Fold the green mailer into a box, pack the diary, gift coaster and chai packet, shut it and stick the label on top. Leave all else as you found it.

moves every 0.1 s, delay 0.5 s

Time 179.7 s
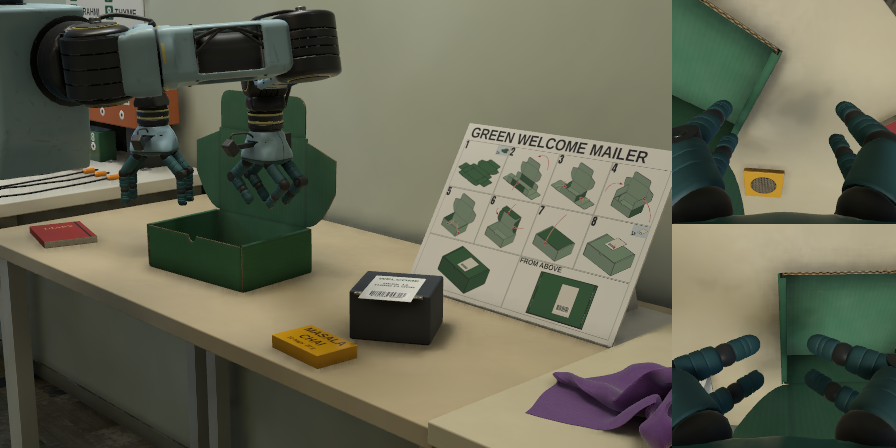C514 R469597684500600500427500568036t519474610i519526610m481526611r481474610e488525611 L414601732500600500401500516095t518555631i519445631m481444631r481555631e341526747

L498503545501480500500
L499501523
L500500506502497500500e504497500
hold
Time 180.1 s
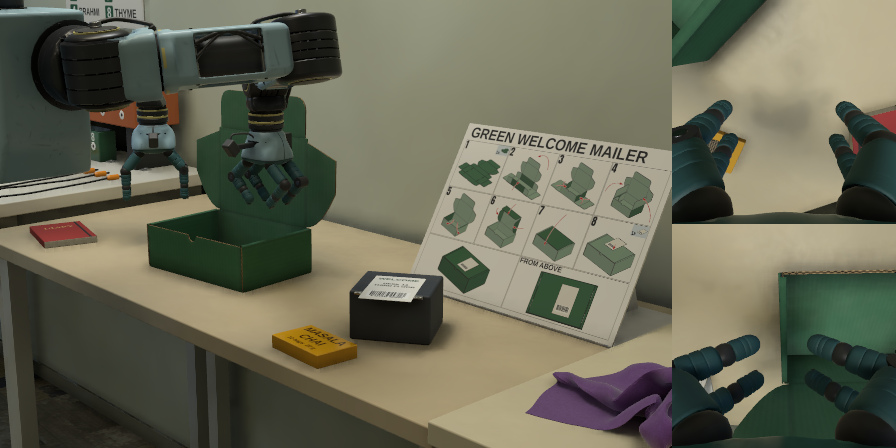C514 R470597684500600500427500568036t519474610i519526610m481526611r481474610e488525611 L410604755499600499402499480095t518555631i519445631m481444631r481555631e337527746

L500499498
hold
hold
hold
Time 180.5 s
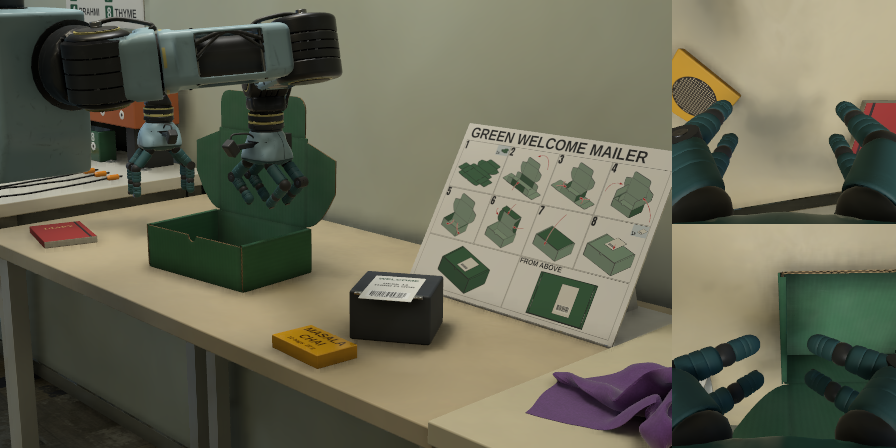C514 R470597684500600500427500568036t519474610i519526610m481526611r481474610e488525611 L410605773499600498411499454095t518555631i519445631m481444631r481555631e341529747

R500499498 L500499499
R500498498
hold
hold
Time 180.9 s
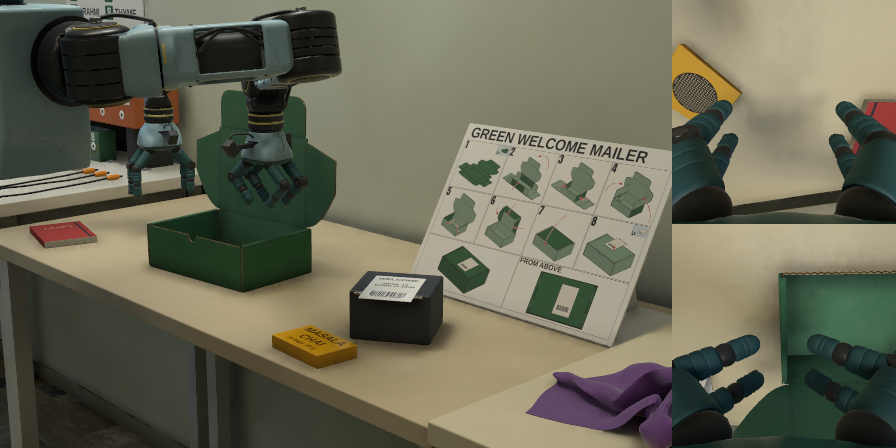C514 R470597684500600500427500568036t519474610i519526610m481526611r481474610e488525611 L410605773499600500411499454095t518555631i519445631m481444631r481555631e341528747

L500499499
hold
hold
B497502500
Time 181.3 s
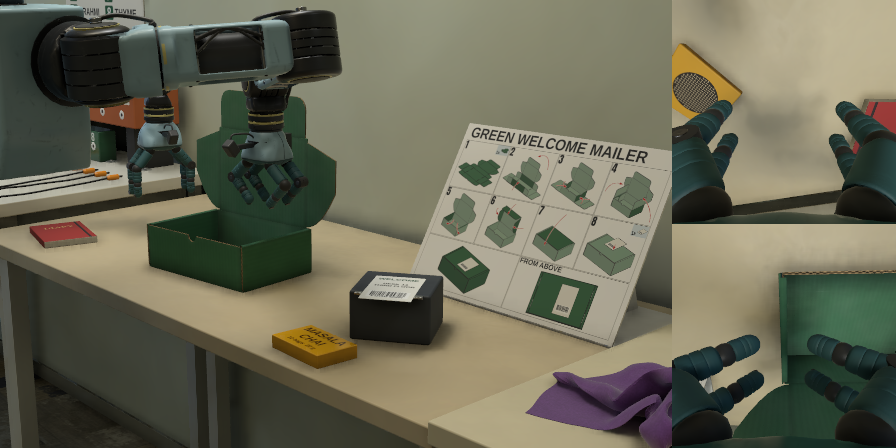C514 R470597684500600500427500568036t519474610i519526610m481526611r481474610e488525611 L410605773499600500411499454095t518555631i519445631m481444631r481555631e341528747

B490508499
B479517498
B469526497
B460534497
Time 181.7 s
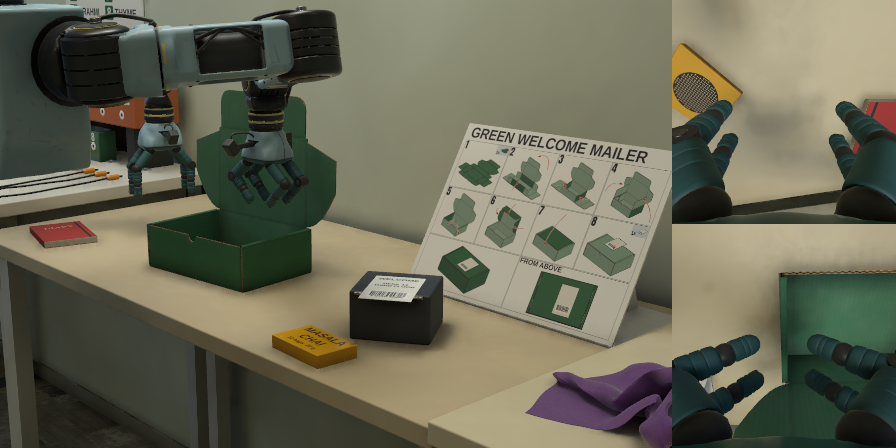C514 R470597684500600500427500568036t519474610i519526610m481526611r481474610e488525611 L410605773499600500411499454095t518555631i519445631m481444631r481555631e342528747

B454539497
B450541497
B451540496
B454538496
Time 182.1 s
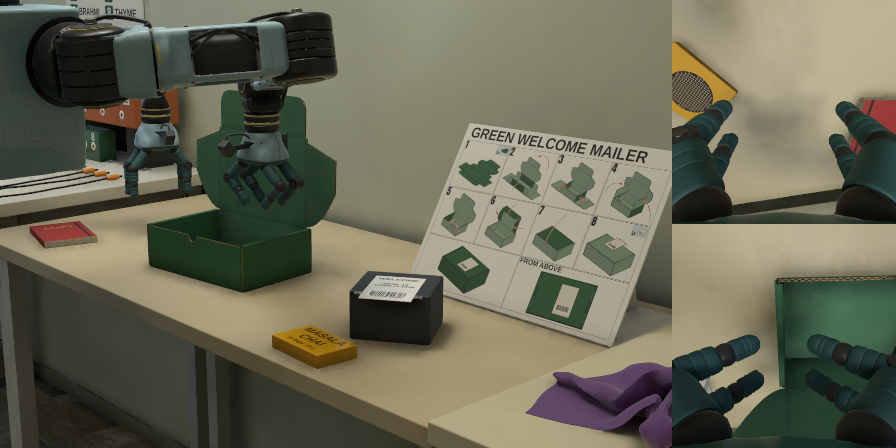C514 R466597683500600500427500568036t519474610i519526610m481526611r481474610e483525610 L407606773499600500411499454095t518555631i519445631m481444631r481555631e337528746

B460533497
B469526498
B479517498
B490508499
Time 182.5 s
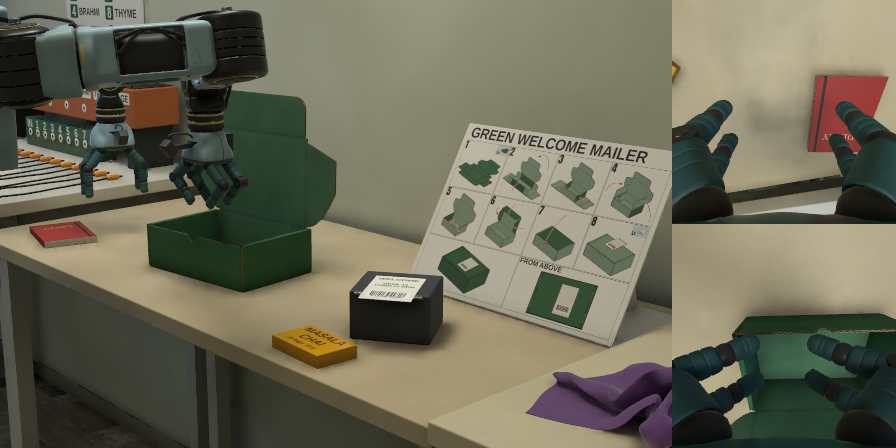C514 R442597682500600500428500569036t519474610i519526610m481526611r481474610e460525609 L383605772499600500411499455095t518555631i519445631m481444631r481555631e314528746

hold
hold
hold
hold
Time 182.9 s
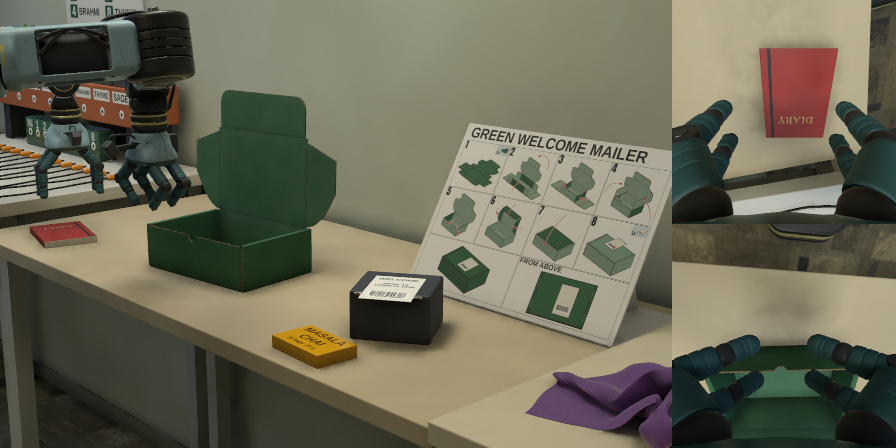C514 R420596680501600500428500570036t519474610i519526610m481526611r481474610e438525607 L362605770500600500410500456095t518555631i519445631m481444631r481555631e294528745

hold
hold
hold
hold
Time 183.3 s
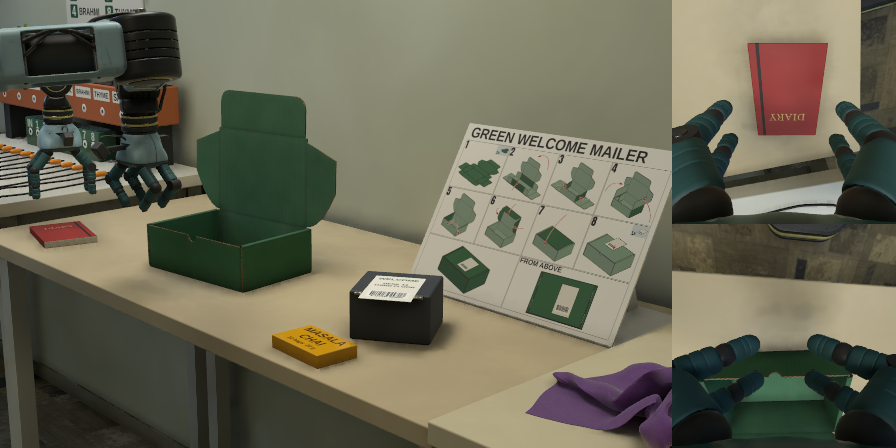C514 R418597680500600500428500570036t519474610i519526610m481526611r481474610e435525606 L361606770499600500410499456095t518555631i519445631m481444631r481555631e292528745

Lt500502500i500498500m500499500r500502499
Lt500511498i500489498m500489498r500511497
Lt500524492i500475491m500475491r500525491
Lt500533485i500466485m500466485r500534485
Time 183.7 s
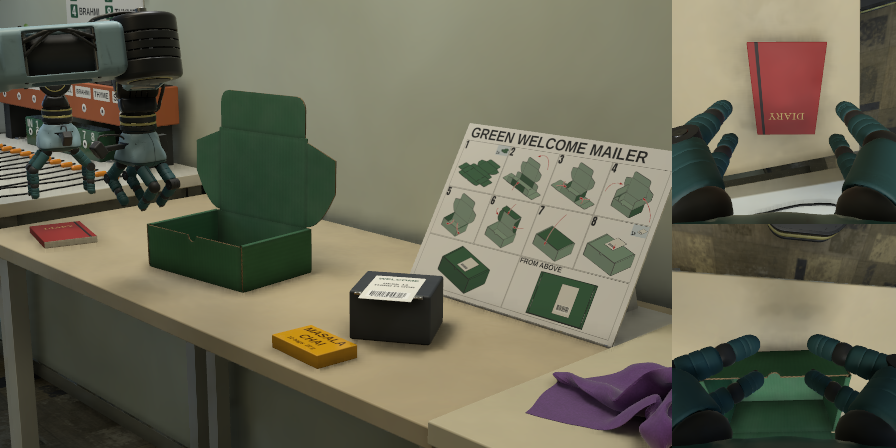C514 R417597680500600500428500570036t519474610i519526610m481526611r481474610e435525607 L360605770499600500410500456095t518555631i519445631m481444631r481555631e291528745

Lt500526486i500470483m500470483r500530483
Lt500517488r500519487
hold
Lm500497497
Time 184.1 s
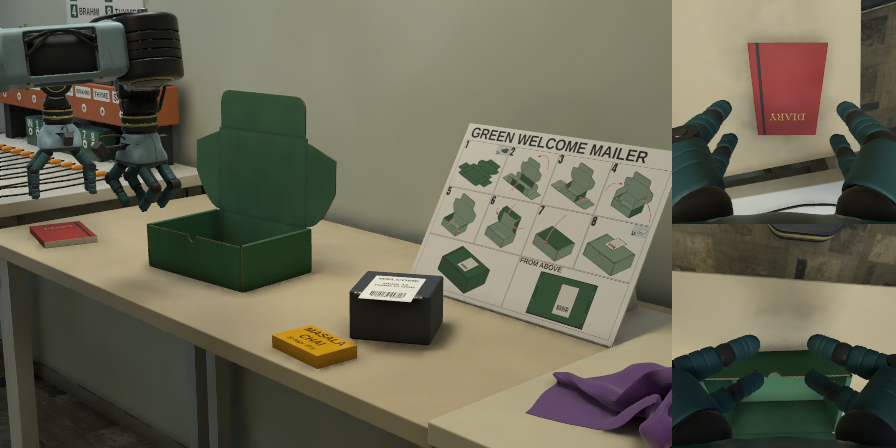C514 R418597680500600500428500570036t519474610i519526610m481526611r481474610e435525607 L360605770499600500410499456100t518558631i519442631m481442631r481558631e291528745

hold
L499506498t500488508i500512508m500512508r500488508
L497522498t500487509i500513509m500513509r500487509
L496537497500499499500t500487508i500513508m500512507r500487508
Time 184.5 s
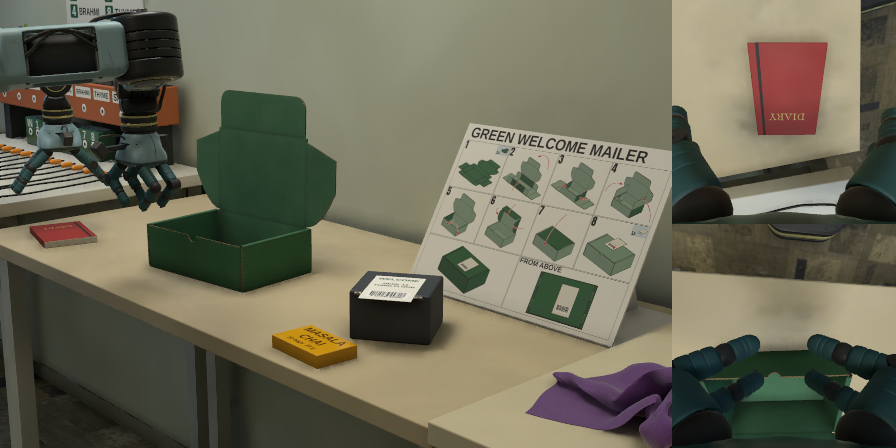C514 R418597680500600500428500570036t519474610i519526610m481526611r481474610e435525607 L360605770499600500410499456112t518591616i519409616m481408616r481592616e291528745

L496544497t500490507i500511507m500510506r500488508
L497540497501499499500t500495503i500505503r500493505
L498532498t500495502i500507503m500508504r500491505
L499525498t500498501i500503502m500505503r500496502
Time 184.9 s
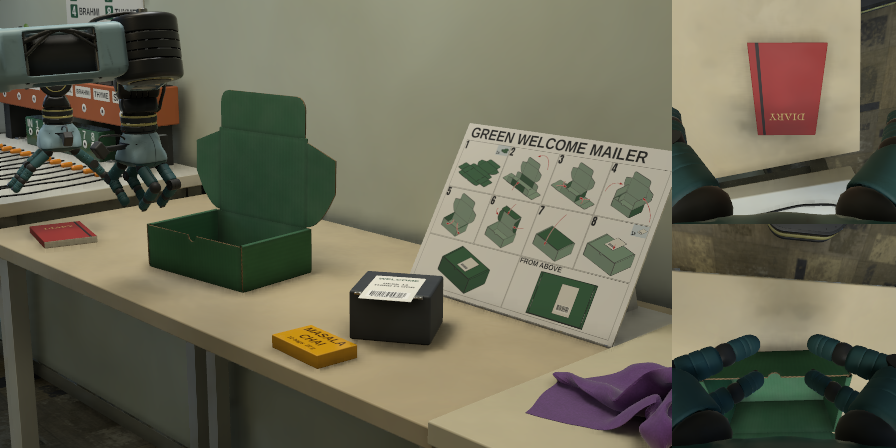C514 R418597680500600500428500570036t519474610i519526610m481526611r481474610e435525607 L360607770499600500410499456112t518588618i519412617m481410617r481590616e291529745

L499520498
L500515499
L500509499
hold
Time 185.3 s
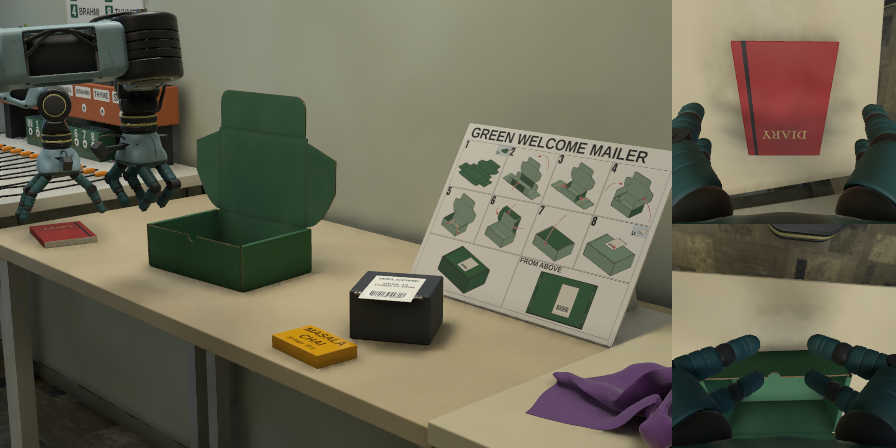C514 R418597680500600500428500570036t519474610i519526610m481526611r481474610e435525607 L359619770500600500411500455112t518576626i519423625m481421623r481578624e293534745

hold
hold
R505495478 Lt500494503i500506503m500504502r500496502
R511490458 Lt500487505i500513505m500511505r500489505
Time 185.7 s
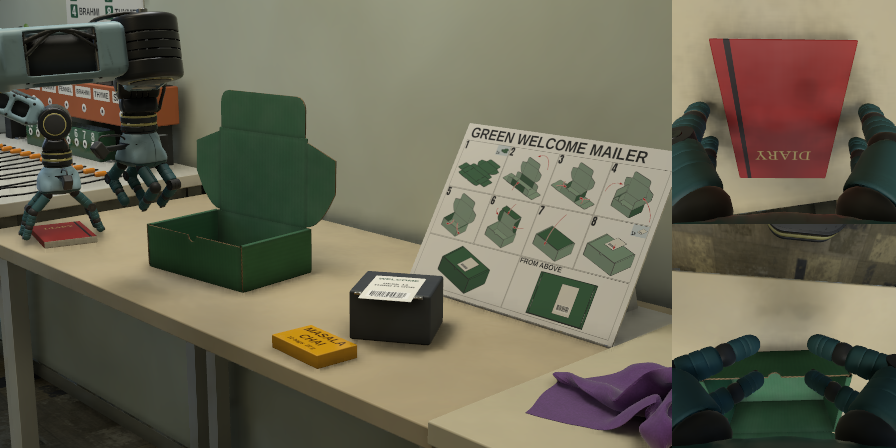C514 R418597680500600500428500570036t519474610i519526610m481526611r481474610e435525607 L359627769500600500411500455112t518574626i519426626m481426626r481574626e295537745

R517487442 Lt500487504i500513504
R518486438 Lt500489503i500511503m500510504r500490504
R518487438e500495437 Lt500487502i500512502m500510502r500489502
R517487439e495497435 L499501499t500486501i500514501m500514501r500485501
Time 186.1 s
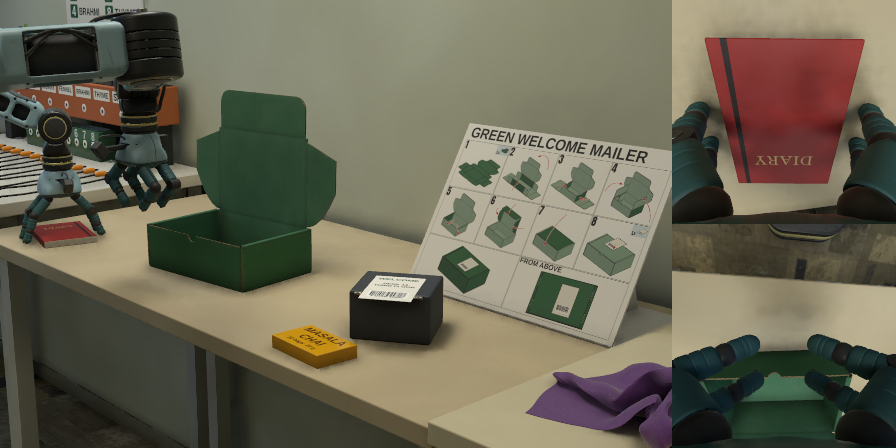C514 R418597680500600500428500570036t519474610i519526610m481526611r481474610e435525607 L359628770500600500411500455112t518574627i519426627m481426626r481574626e295538745

R517487439e489497436 Lt500487501i500514501m500513501
R517486438 Lt500498501i500502501m500506501e502498500
R517486438 Lt500492502i500513503m500510503r500491503
R517486438 L499497500t500485503i500524504m500522504r500480504
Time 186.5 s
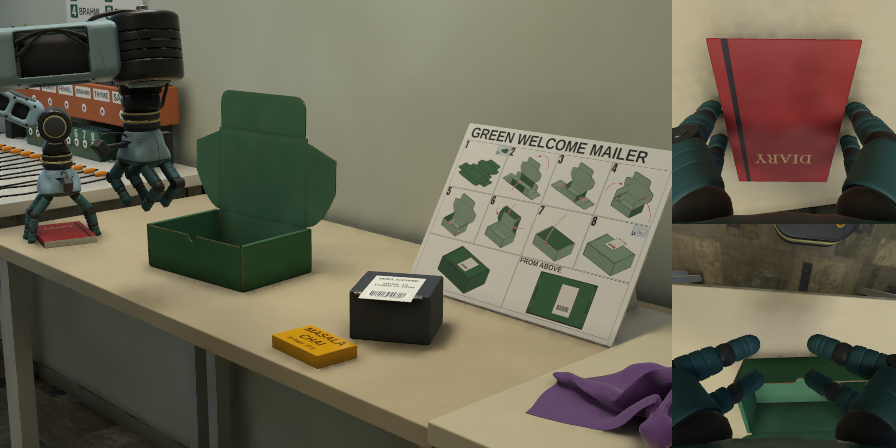C514 R422593664500600501428500570036t519474610i519526610m481526611r481474610e437523590 L359628769500600500411500455111t518563630i519436630m481434630r481566630e295538745

R517487439 L499478500500501500500t500479503i500533503m500530504r500472504
R517487439 L499456499500504500500t500479502i500531502m500529503r500472503
R517486438 L498446498500514500500
R516487440 L495449496500526500500t500480502
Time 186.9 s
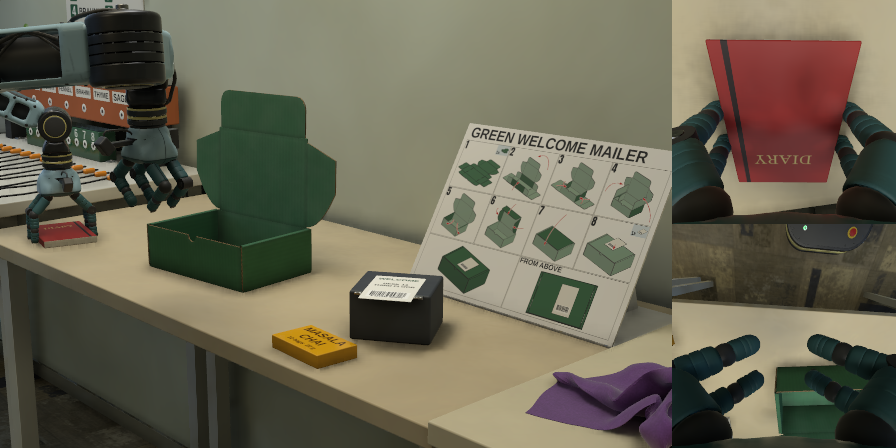C514 R428589643500600501428499570036t519474610i519526610m481526611r481474610e434522567 L359628769500600500411500455102t518558630i519440630m481440630r481558630e295538745

R511491457 L493456495500534500500e484483500
Re489502489 L491459495500537500500e485484499
L490461495500537500500
L489463495499537500500
